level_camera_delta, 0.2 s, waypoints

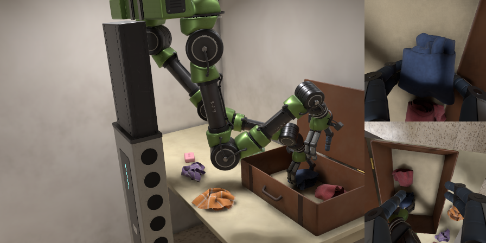R 447 553 1208, 0 100 0, -80 0 -61, 78, tips 0 -48 146, 12 47 147, -12 47 147. L 455 779 1435, 0 100 0, 90 0 43, 79, tips 0 49 146, 12 -47 146, -12 -47 147. Base. Camera 815, -3 31 95, 100 9 0

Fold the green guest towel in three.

R500500500500500500501t500500500i500500500m500500500 L500491499t500500500i500500500m500500500 B500500500
